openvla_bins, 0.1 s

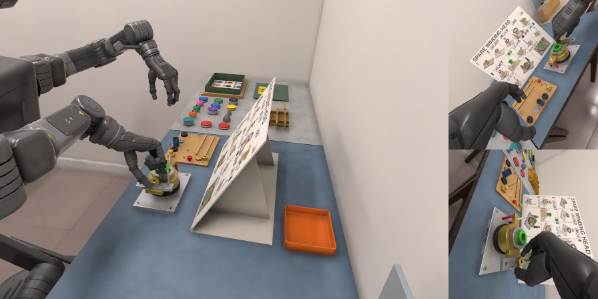R -174 74 766, 35 92 16, 66 -36 66, 13, tips 15 27 124, 15 67 125, 7 44 73, -10 40 65, -21 39 60. L -205 -170 1028, -3 87 50, -82 -31 48, 61, tips 15 -9 124, 24 -85 126, 6 -85 125, -10 -40 66, -21 -40 59. Base. Camera 533, 3 -87 -50

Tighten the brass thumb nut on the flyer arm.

128 128 128 129 109 117 37 128 128 128 128 128 128 128 128 129 128 128 128 128 128 128 128 128 128 128 128 128 162 128 128 128 128 128 128 128 128 128 128 128 128 128 128 128 128 128 128
